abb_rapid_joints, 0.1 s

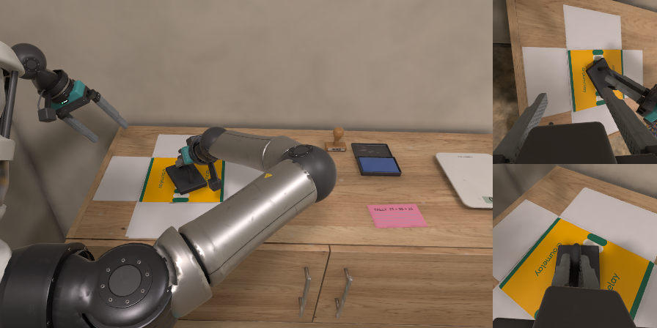R joints 104 54 -121 101 85 -24 24, 540 -143 856, 56 44 -70, 50 -85 -14, 13. L joints 110 32 -105 82 116 -59 50, 525 27 962, 23 -44 -87, 2 -89 46, 80. Torso joints 136. Camera -225 -306 1484, 77 0 -64, 1 -100 2
T_ROB_R: MoveAbsJ [103.6,53.6,-120.8,100.6,84.5,-24.0,24.5], vmax, fine, tool0;
T_ROB_R: g_MoveTo 13.1;
T_ROB_L: MoveAbsJ [109.7,31.5,-104.9,81.5,115.7,-59.4,49.7], vmax, fine, tool0;
T_ROB_L: g_MoveTo 79.6;
Set_torso [135.5];

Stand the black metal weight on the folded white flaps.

T_ROB_R: MoveAbsJ [103.4,53.6,-121.0,100.9,83.0,-24.0,26.1], vmax, fine, tool0;
T_ROB_R: g_MoveTo 30.1;
